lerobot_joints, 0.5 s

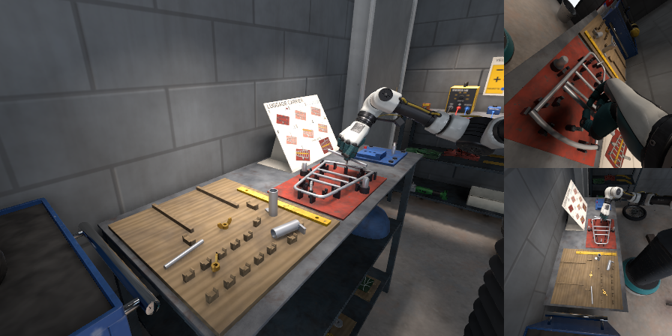R joints 26 62 94 91 -85 -65, 485 -457 74, 23 -9 -97, 36 93 0, 0, tips 20 36 107, 19 55 107, 7 45 63, -10 43 55, -22 41 50. Torso joints 282. Base. Camera 453 499 393, 37 -86 -36, -92 -39 -2
{"j1.pos": 26.5, "j2.pos": 62.5, "j3.pos": 94.0, "j4.pos": 91.2, "j5.pos": -84.9, "j6.pos": -65.4, "grip.pos": 0, "thumb_x.pos": 19.5, "thumb_y.pos": 35.7, "thumb_z.pos": 106.6, "index_x.pos": 19.1, "index_y.pos": 55.3, "index_z.pos": 107.0, "middle_x.pos": 6.6, "middle_y.pos": 44.7, "middle_z.pos": 63.0, "ring_x.pos": -10.2, "ring_y.pos": 42.7, "ring_z.pos": 55.4, "little_x.pos": -22.1, "little_y.pos": 41.4, "little_z.pos": 50.5, "t1.pos": 281.7, "forward.pos": 0.0, "left.pos": 0.0, "turn_left.pos": 0.0}

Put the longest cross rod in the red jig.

{"j1.pos": 37.0, "j2.pos": 50.7, "j3.pos": 80.0, "j4.pos": 82.7, "j5.pos": -100.5, "j6.pos": -72.6, "grip.pos": 0, "thumb_x.pos": 19.8, "thumb_y.pos": 41.1, "thumb_z.pos": 104.4, "index_x.pos": 20.3, "index_y.pos": 48.7, "index_z.pos": 102.6, "middle_x.pos": 6.6, "middle_y.pos": 44.2, "middle_z.pos": 63.6, "ring_x.pos": -10.5, "ring_y.pos": 42.6, "ring_z.pos": 55.4, "little_x.pos": -21.5, "little_y.pos": 41.4, "little_z.pos": 51.0, "t1.pos": 281.6, "forward.pos": 0.0, "left.pos": 0.0, "turn_left.pos": 0.0}
